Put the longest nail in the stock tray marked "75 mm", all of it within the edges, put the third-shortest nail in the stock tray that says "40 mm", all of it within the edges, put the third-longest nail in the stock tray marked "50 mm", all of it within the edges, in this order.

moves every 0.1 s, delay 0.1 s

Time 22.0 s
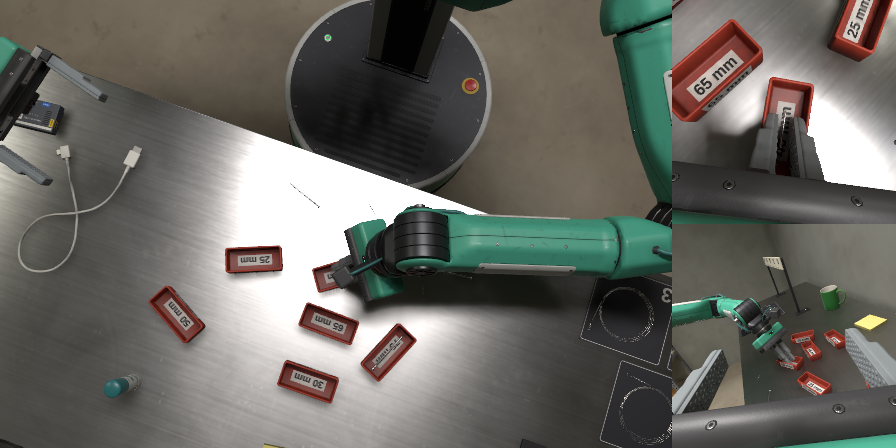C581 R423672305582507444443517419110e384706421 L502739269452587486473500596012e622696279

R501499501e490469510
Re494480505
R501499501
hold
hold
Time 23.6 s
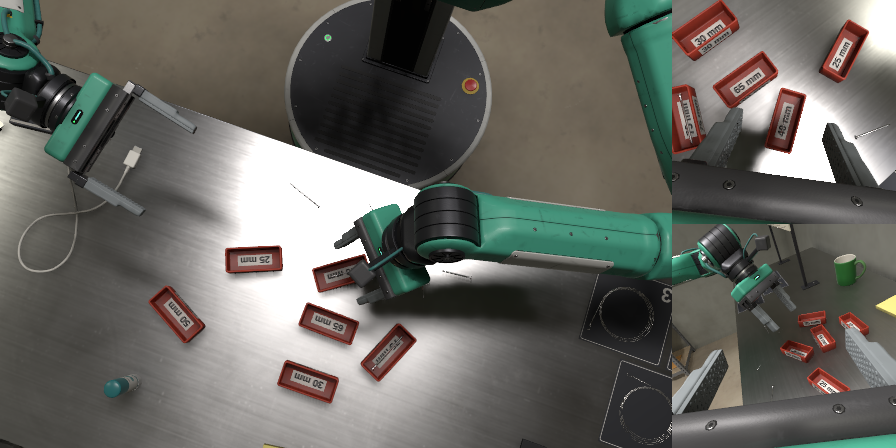C581 R452681297583526451447513416110e380697408 L508711268454586480460500592082e625682277

R553518487504496510500 L552485492500488500500
R553519487504496510500 L556495492500488500500
R552519488503496510481 L556500492500488500500
R551520488503495511500 L556502492500488500500
R550520488503495511473 L556501491500488500500
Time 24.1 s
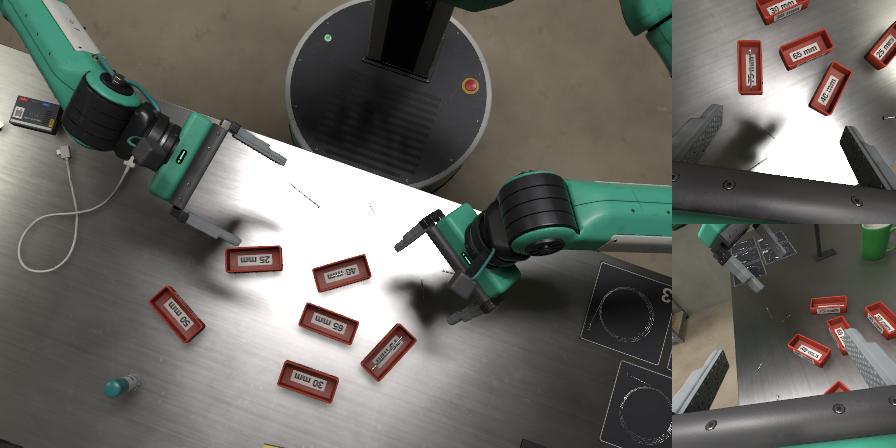C581 R479692289581543459451509413098e386700383 L535704263459586470441500581110e647677287

R550521487503495511500 L556502492500488500500
R550522488503495512481 L556502492500488499500e539488538
R549523488503495512500 L556501492500488499500
R548523489502495512480 L555501492500488500500
R547524489502495512500 L555502493500488500500
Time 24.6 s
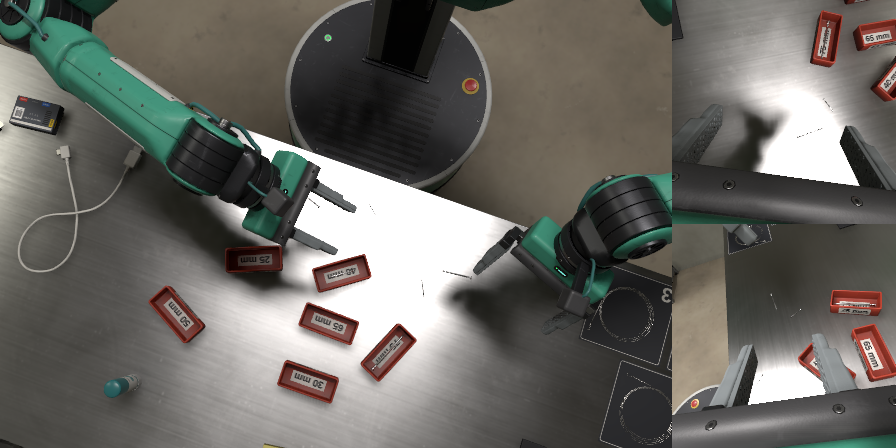C581 R506703281573561470458505409052e399698356 L565705258467586462425500566110e670672307

R546524488502495512500 L556502493500488500500
R546525488502494512500 L556501492500488500500
R545526489502494512500 L554501492500488500500
R541524490502495512500 L550501493500490500500
R535522491502495511500 L544501495500492499500
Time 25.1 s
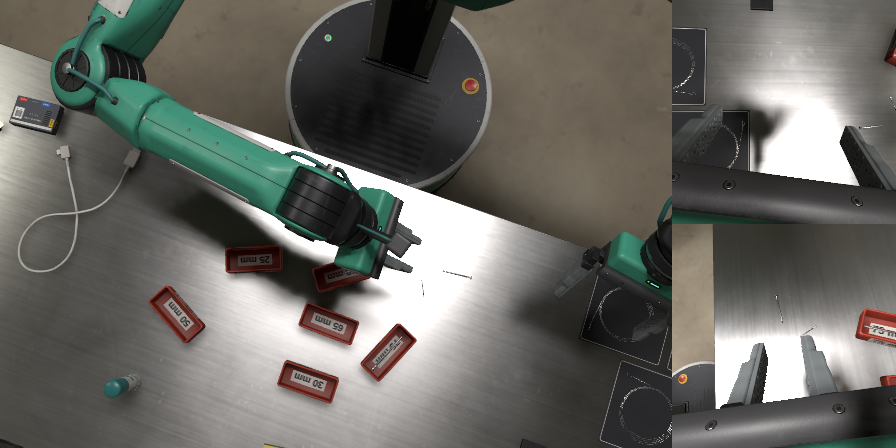C581 R531717274561577481468502405032e421696334 L594706252475586456412499548110e684665330

R526516494501496508500 L532500497500495499500e508495520
R516511496500498505500 L520499498e504499512
R507505499 L509498499
R502500501500500501500 L502498501
R499499501
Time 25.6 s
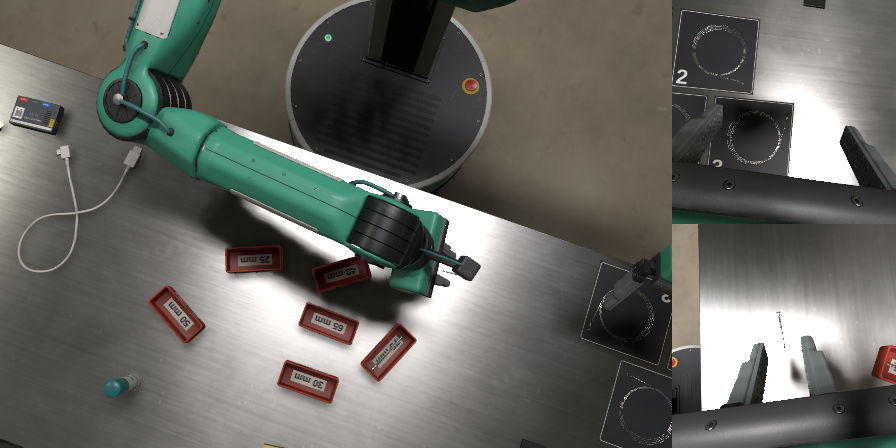C581 R544725270551585486473500404032e436694325 L610707250479586454409500541110e688662340

hold
hold
hold
R499499502 L498499501
R498498503 L497499502
hold
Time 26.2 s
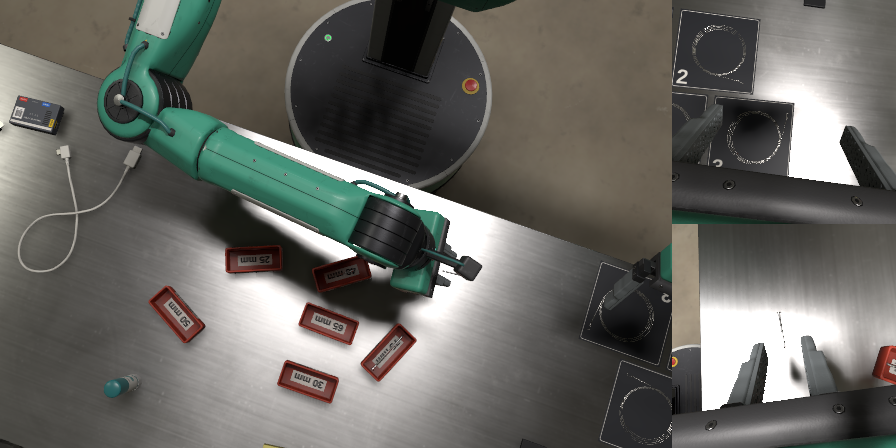C581 R544725271551585486473500404032e436693325 L609707250479586454409500541110e688662340

hold
R500499501
hold
R501501501
R503507501
R507516501500499500500
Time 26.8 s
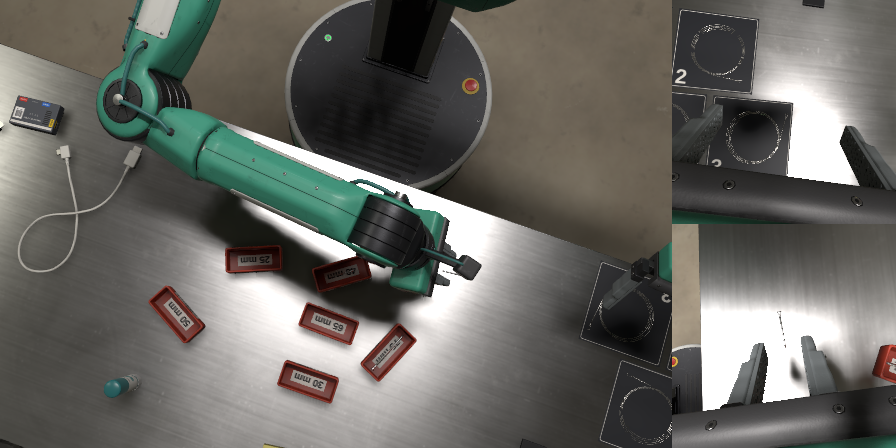C581 R543725271551585486473500404032e436693325 L609707250479586454409500541110e688662340

R512525500
R515529499499499500500
R514527499499499500500
R511520499
R508513500 L499498501
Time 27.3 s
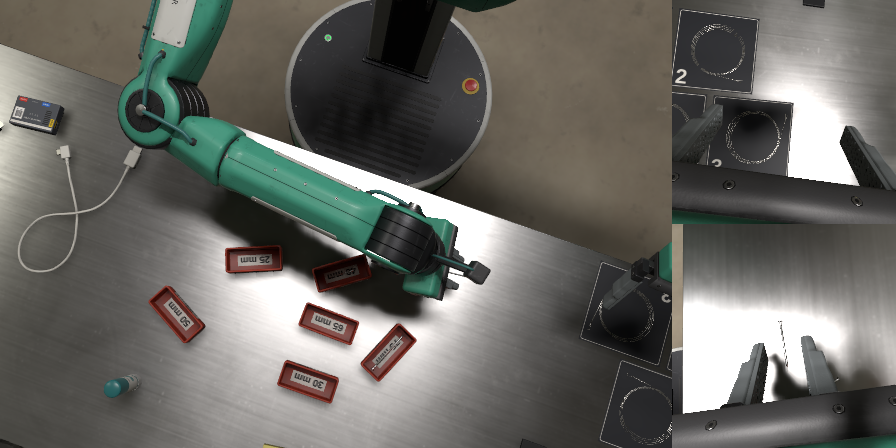C581 R550738270551585487475500403032e442700324 L609707250480586454409500541110e688662340

R505507500
hold
R500500501500500500468
hold
hold
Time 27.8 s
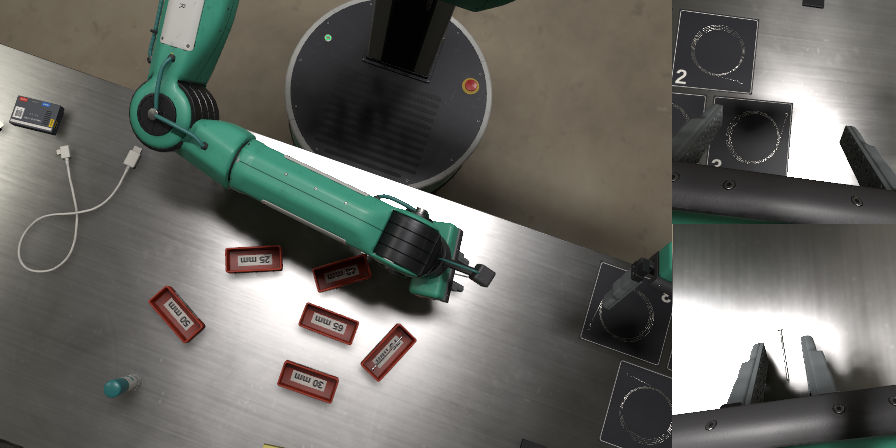C581 R552742269551585487475500403031e444701324 L609707250480586454409500541110e688662339

L499499501
hold
hold
hold
R499493501
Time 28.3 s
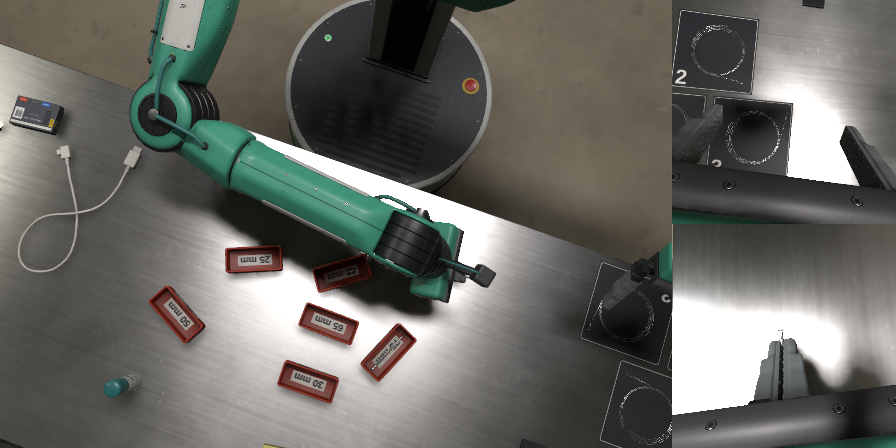C581 R552742269551585487475500403001e444701324 L609707250480586454409500541110e688662339

R498483501
R493469501500501500500
R485462500500503500500
R470464498500505500500
R457474497500507499500
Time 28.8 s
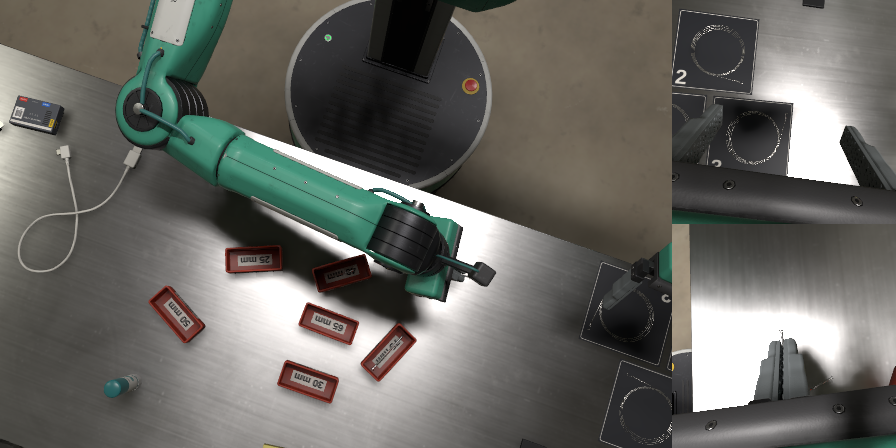C581 R549731269550585486473500404001e441696323 L609707250479586454409500541110e688662339

R448485496500508499500
R446494496500508500500
R446498496500508500500
R446501496500507500500
R446501495500507500500
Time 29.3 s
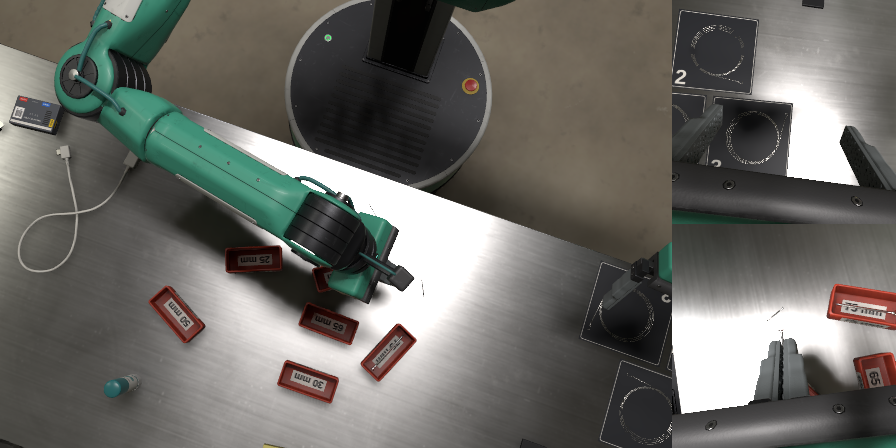C581 R521724267548585478458500409001e422693332 L609707250479586454409500541110e688662340

R446501495500508500500
R445501495500508500500
R445502496500508500500
R445502496500508500500
R446501496500508500500
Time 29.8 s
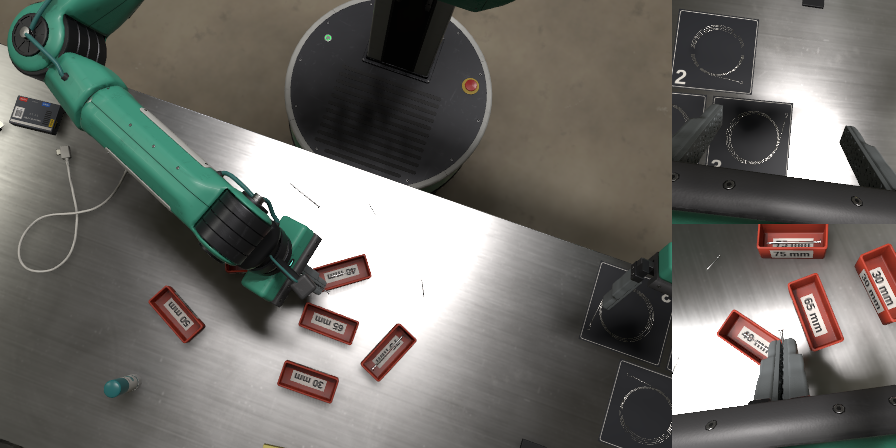C581 R492725264545585471446500416001e406693346 L609707250479586454409500541110e688662340

R445501496500508500500
R445501496500508501500e480494523
R445501495500508501500e482493522
R445501495500508500500
R445501496500508500500
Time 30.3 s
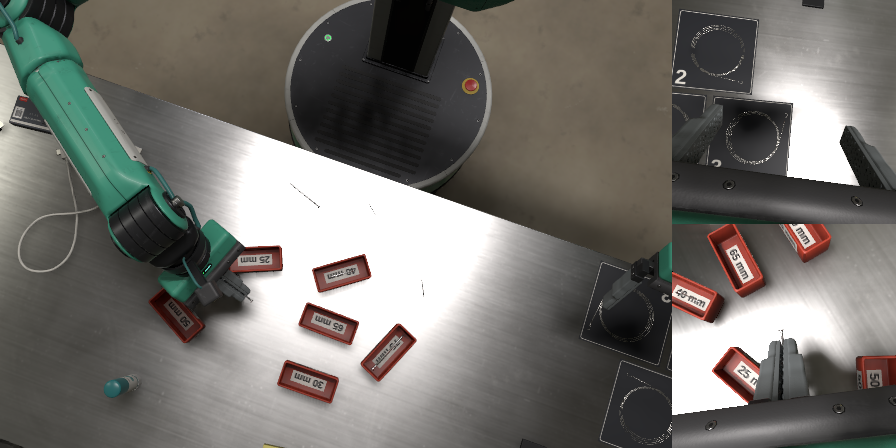C581 R463726262540585465434500425001e394691359 L609707250479586454409500541110e688661340

R446502496500508500500
R451501496500506500500
R457501497500505500500
R468500498
R479500499
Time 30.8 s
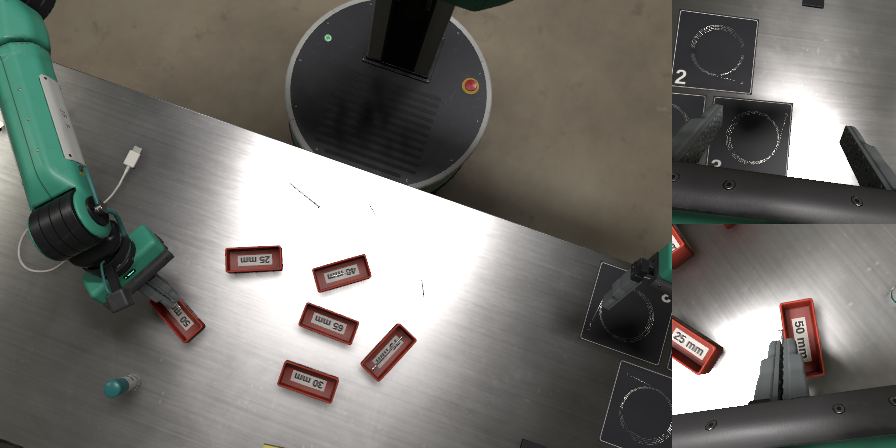C581 R437727260536585461426501433001e388689368 L609707250480586454409500541110e688661340

R490499500
hold
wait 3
R501499501
hold
hold
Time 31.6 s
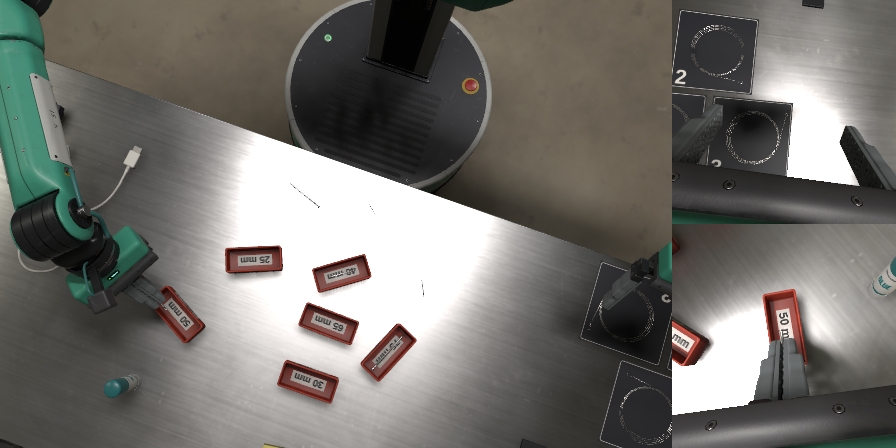C581 R434728259535585461426500433001e388689370 L609707250480586454409500541110e688661340

hold
R503501498
R506503494
R510508489
R512513487
R510518490
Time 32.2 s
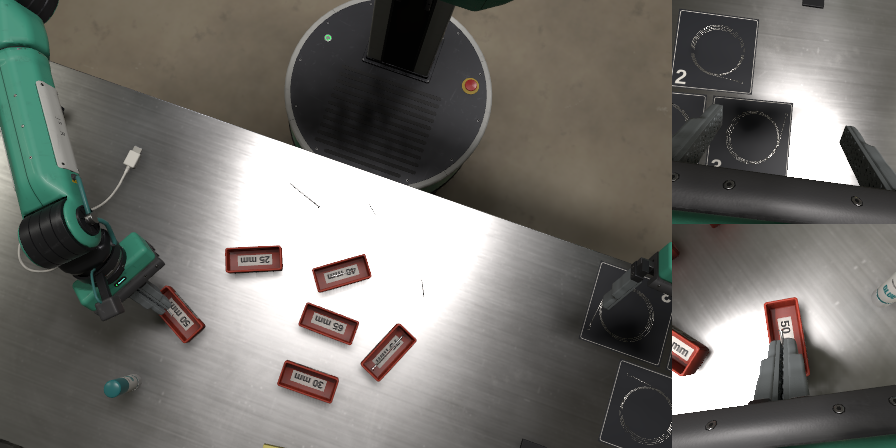C581 R436729256536585461426500433001e390690367 L609707250480586454409500541110e688661340

R504520495
R501518500
R500514501
R499509501
R499505501499500500511
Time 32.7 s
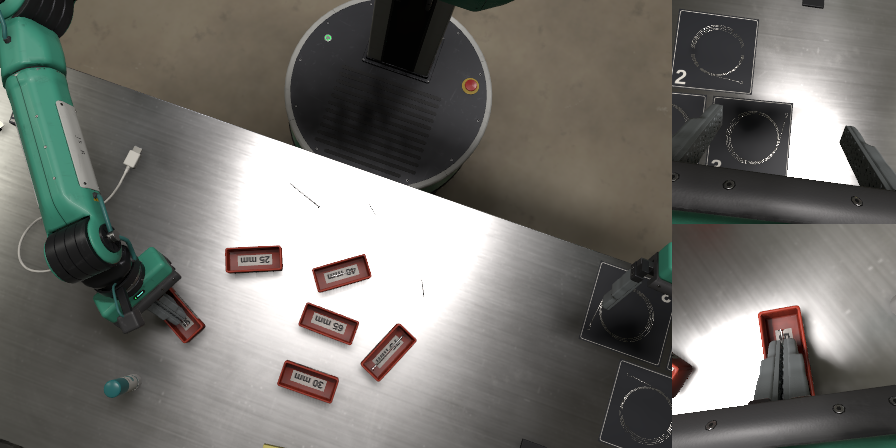C581 R439739253536585461426500433001e393694364 L609707250480586454409500541110e688661340

R500502501
hold
hold
hold
hold
R499492502
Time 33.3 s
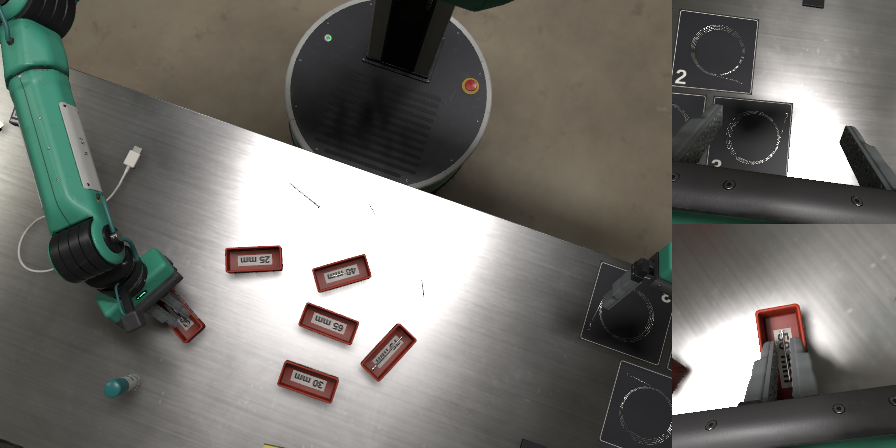C581 R439740253535585461426500433012e393695364 L609707250480586454409500541110e688661340

R499482502
R499468503
R498457507500500500535
R495453518
R493456529500500500540
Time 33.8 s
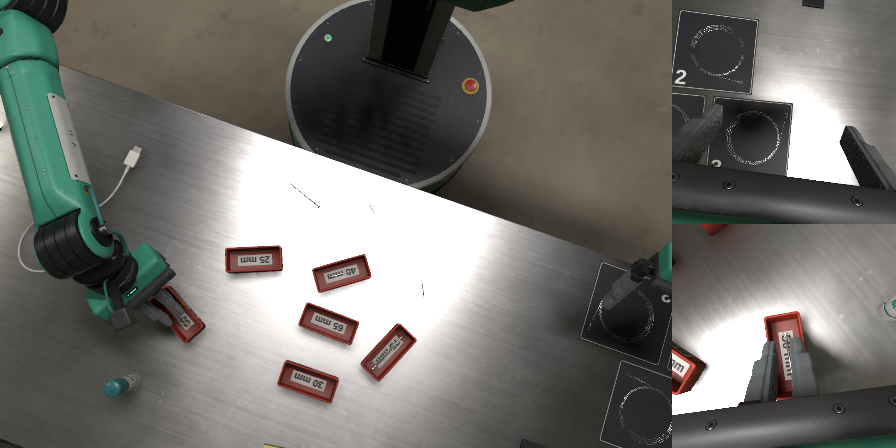C581 R439729254535585461426500433013e391690365 L609707250479586454409500541110e688661340

R491464535500500500540
R491472534500499500540
R493483527501499500535
R495489517
R498495509
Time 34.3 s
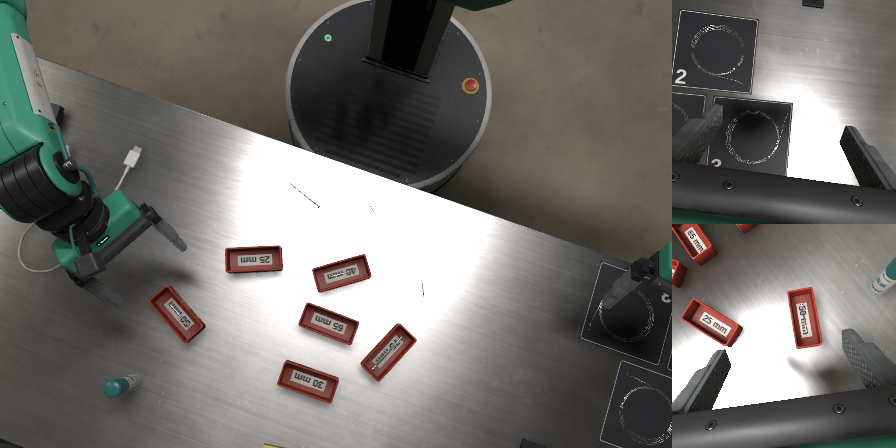C581 R435711269535585461426499433110e383683376 L609707250479586454409500541110e688661340

hold
hold
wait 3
R499500501
hold
hold
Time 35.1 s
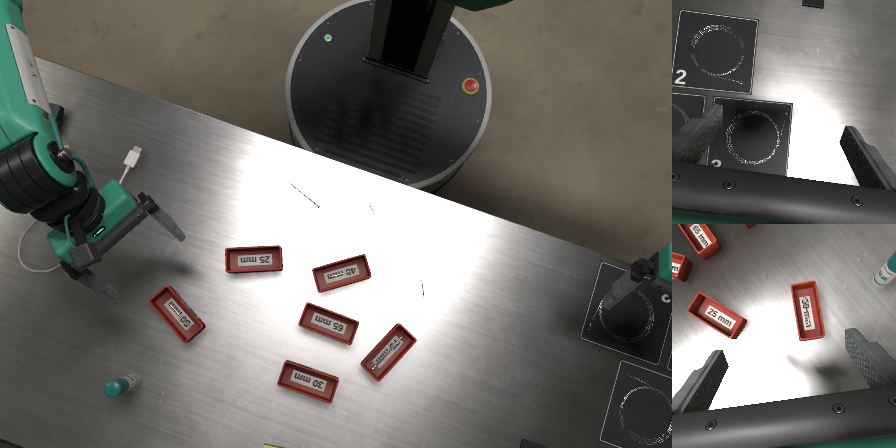C581 R434711271535585461426500432110e383683378 L609707250480586454409500541110e688661340

hold
hold
hold
hold
hold
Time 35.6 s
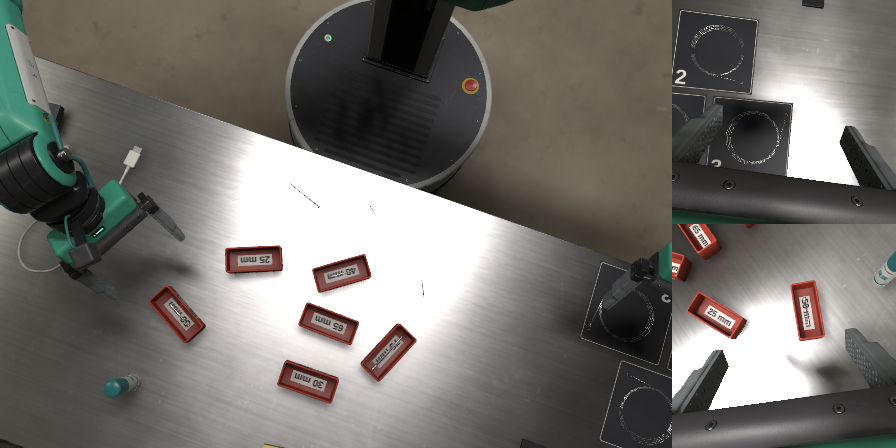C581 R434711271535585461426500432110e383683378 L609707250480586454409500541110e688661340

hold
hold
hold
hold
hold
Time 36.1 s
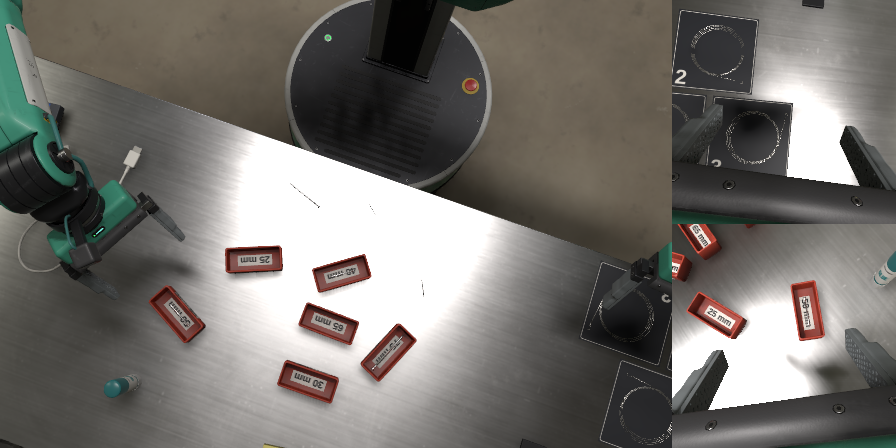C581 R434711271535585461426500432110e383683378 L609707250480586454409500541110e688661340

done
